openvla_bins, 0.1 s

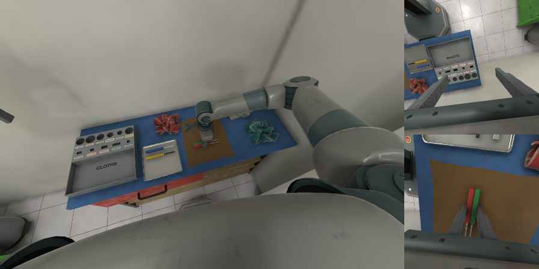R 9 48 787, 0 53 85, -24 -83 51, 27. L -620 -35 395, 0 53 85, -98 18 -11, 128. Base. Head -12 58. Camera 1487, 0 -53 -85

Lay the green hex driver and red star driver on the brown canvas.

128 128 128 128 128 128 84 128 128 128 128 128 128 255 128 128 128 128 128
